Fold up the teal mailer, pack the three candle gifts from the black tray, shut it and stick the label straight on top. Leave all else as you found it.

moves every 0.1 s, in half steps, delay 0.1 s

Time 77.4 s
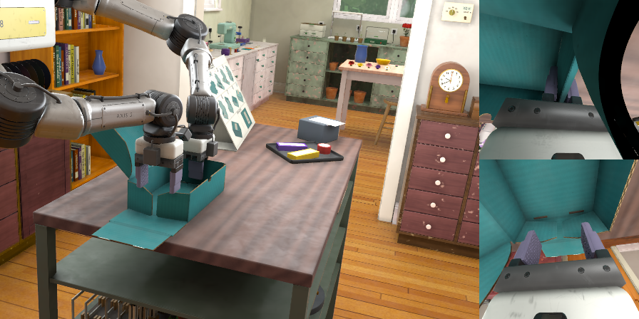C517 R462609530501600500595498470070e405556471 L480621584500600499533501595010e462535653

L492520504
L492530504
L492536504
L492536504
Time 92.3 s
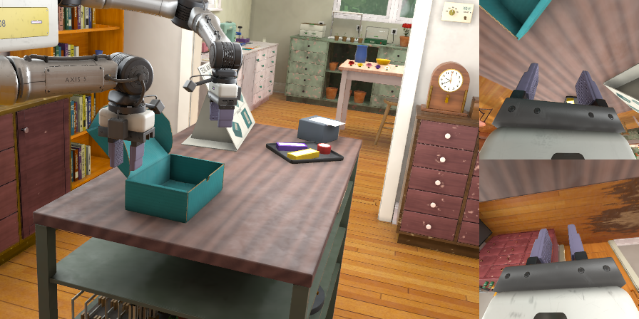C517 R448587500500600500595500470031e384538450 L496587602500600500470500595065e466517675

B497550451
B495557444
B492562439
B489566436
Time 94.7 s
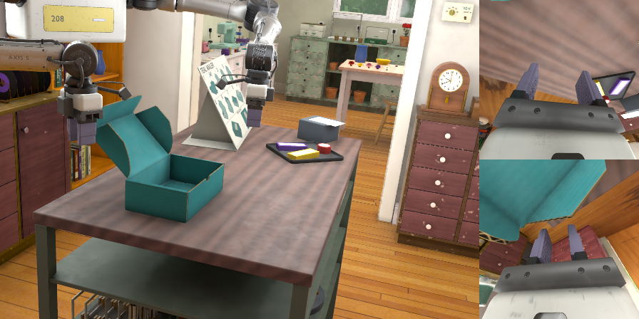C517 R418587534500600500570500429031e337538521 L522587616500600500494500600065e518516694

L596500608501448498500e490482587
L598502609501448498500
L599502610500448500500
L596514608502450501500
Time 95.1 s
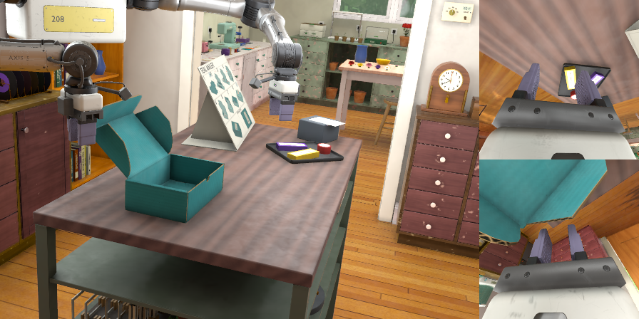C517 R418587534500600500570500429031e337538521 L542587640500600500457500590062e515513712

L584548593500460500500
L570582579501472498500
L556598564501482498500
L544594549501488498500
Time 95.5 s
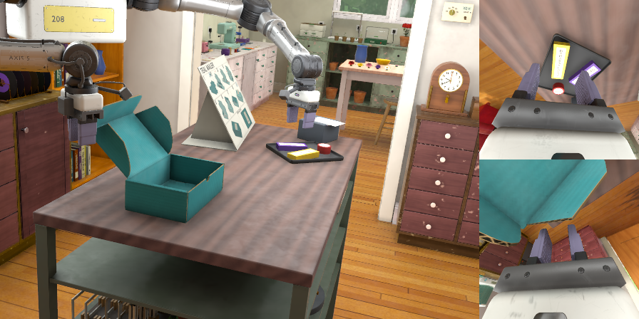C517 R418587534500600500570500429031e337538521 L559604659500600500436500577062e513518715

L528568531e503520478
L514540514500498500500
L507518504
L503508502
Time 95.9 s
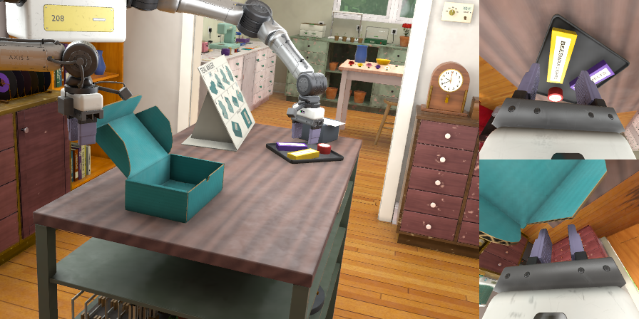C517 R418587534500600500570500429031e337538521 L562611662499600500434499575062e514521711

hold
hold
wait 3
L498500499
hold
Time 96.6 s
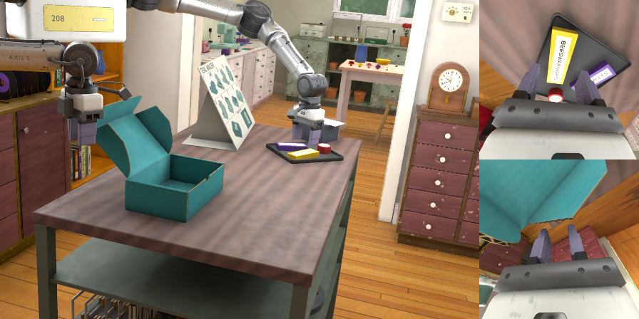C517 R418587534500600500570500429031e337538521 L562612663500600500435500576062e514521711

hold
hold
L500532500
L498560499
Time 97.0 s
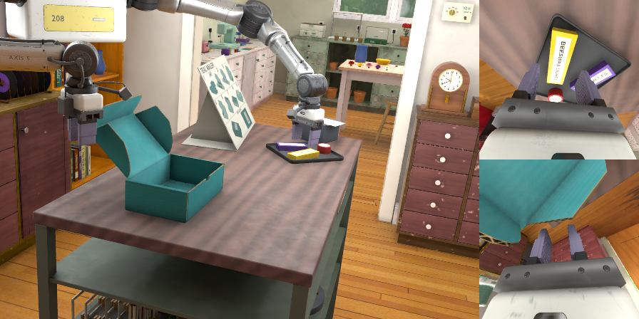C517 R418587534500600500570500429031e337537521 L562616663500600501434499576062e514522710

L497556498
L498532499
L502516501
L502508501
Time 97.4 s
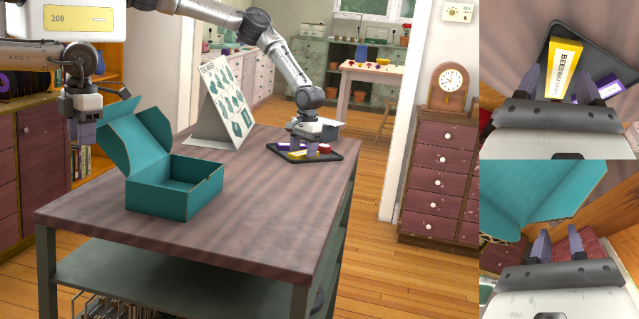C517 R418587534500600500570500429031e337538521 L561623663500600500434499576062e514527707

hold
hold
L500500500498500499495
L500500500
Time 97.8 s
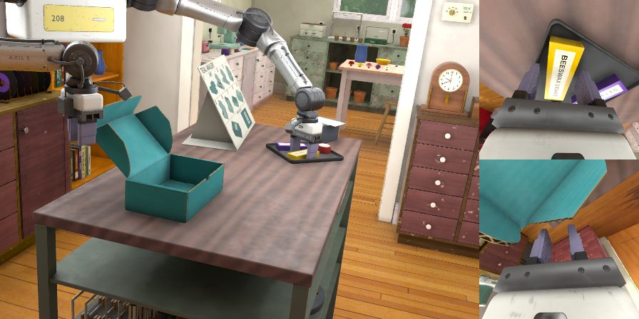C517 R418587534500600500570500429031e337538521 L561623662500600500435500576062e513527707

hold
hold
L501500498500500500495
L500500500
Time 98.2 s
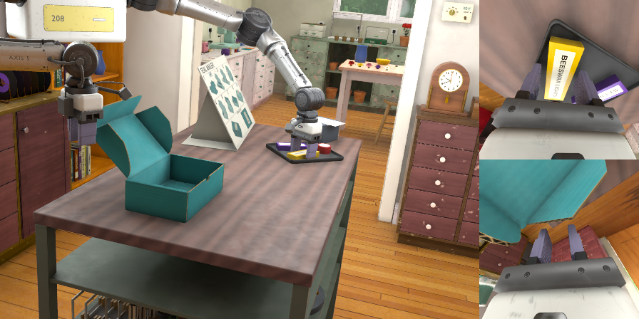C517 R418587534500600500570500429031e337538521 L561623662500600500435500576052e513527707

L500500500500500500495
hold
L500500500500500500495
hold
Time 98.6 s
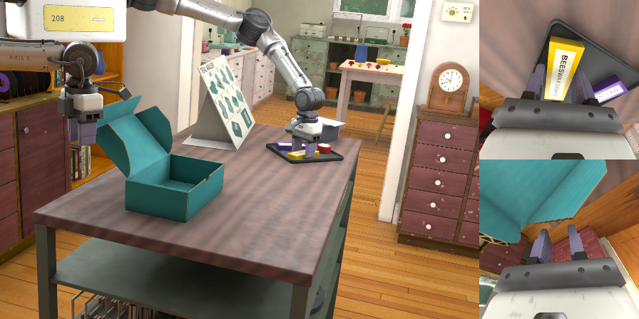C517 R418587534500600500570500429031e337538521 L561623662500600500435500576042e513527707

L500500500500500500495
hold
L500500500500500500495
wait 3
L500488500
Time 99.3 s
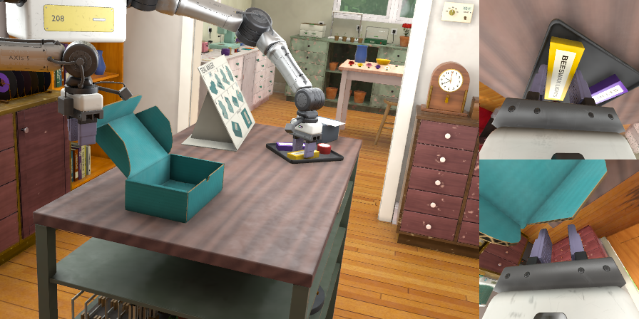C517 R418587534500600500570500429031e337538521 L561623662500600500435500576039e513527707

L496470495
L481436475500506500500
L459410450502514501500
L434420419502524501500e506462502
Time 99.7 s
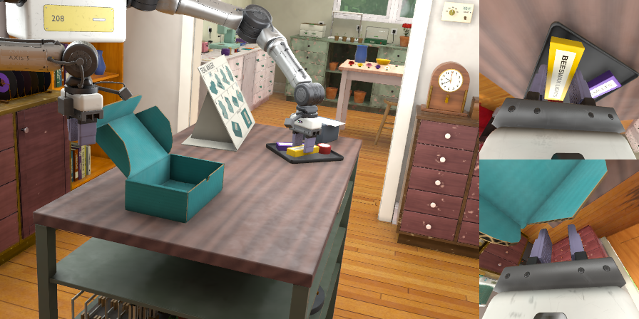C517 R418587534500600500570500429031e337538521 L557611657500600500438500579039e514521711

L415444394500530500500
L405458383500534500500
L402460384499534502500
L405468383499534502500e514498430
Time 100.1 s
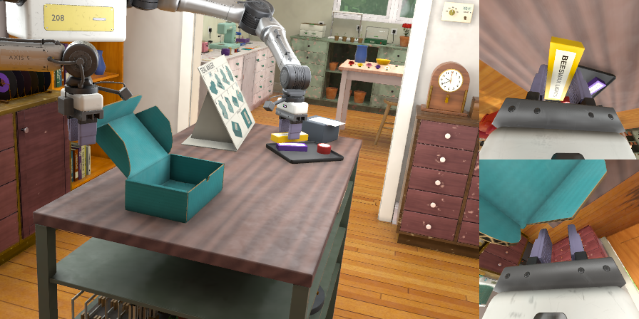C517 R418587533500600500570500429031e337537521 L541601637501600500456500590039e516519704

L404480382500534500500e512502414
L402490381502534501500e508506399
L400496380500534500500
L402500381500534500500
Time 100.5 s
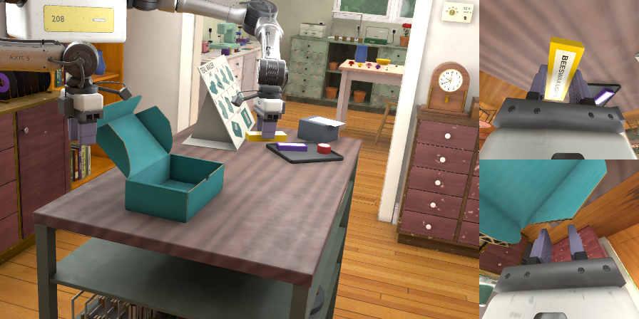C517 R418587534500600500570500429031e337538521 L521597611500600501479499598039e518520683

L402500381499534502500
L404500382499532502500e475516379
L404500382500532500500e466510376
L402502381500528500500e455510373
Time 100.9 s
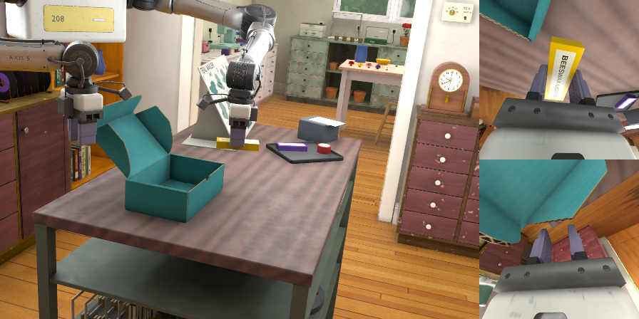C517 R418587534500600500570500429031e337538521 L498597582500600500507500600039e513523658

L402506381500524500500
L402506381498522499500
L402504384498520499500
L411504392499518502500e416512395
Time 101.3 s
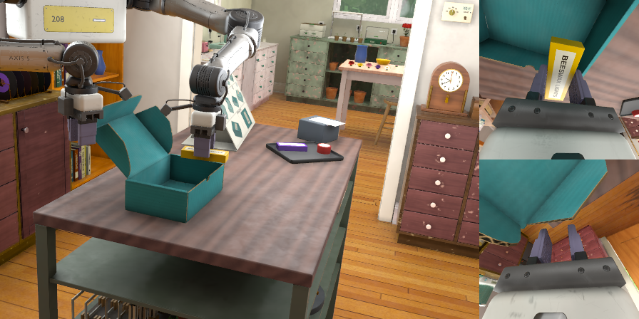C517 R418587534500600500570500429031e337538521 L477599557500600501523499597039e499527631

L423506407499516502500
L449504436498510499500
L473502465498506499500
L493500486
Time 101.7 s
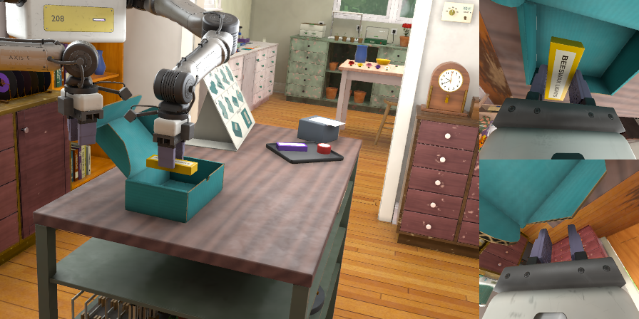C517 R418587533500600500570500429031e337538521 L465599543500600500531500595039e486529617

L499500494
hold
hold
hold
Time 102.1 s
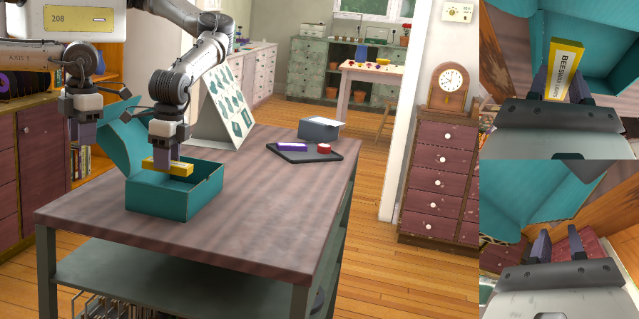C517 R418587534500600500570500429031e337538521 L465599541500600500532500595039e485529617

hold
L500500500
L500514500
L500540500
L500558500
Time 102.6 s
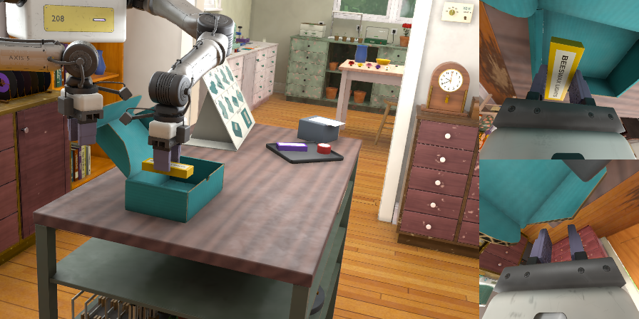C517 R418587534500600500570500429031e337538521 L465603541500600500532500595039e484531617

L498564499
L500564500
L502562501
L500554500e476524493
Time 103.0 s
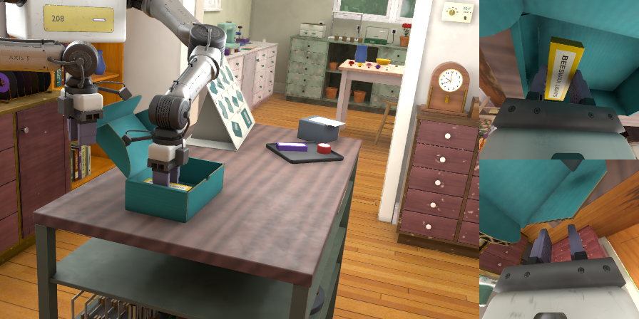C517 R418587534500600500570500429031e337538521 L465618541500600500532500595039e478540616

L500540500
L501524498
L503512499
L500506500
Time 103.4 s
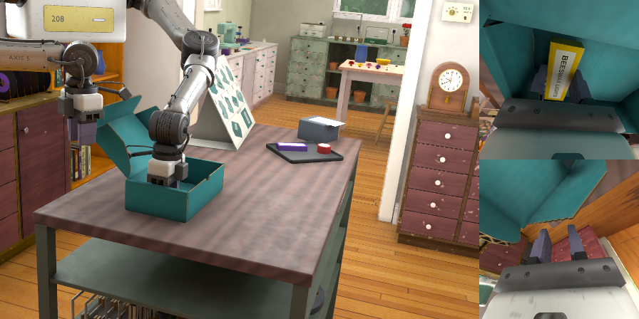C517 R418587534500600500570500429031e337538521 L465623541500600500532500595039e475542615

hold
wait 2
L499502502503500499514
hold
hold
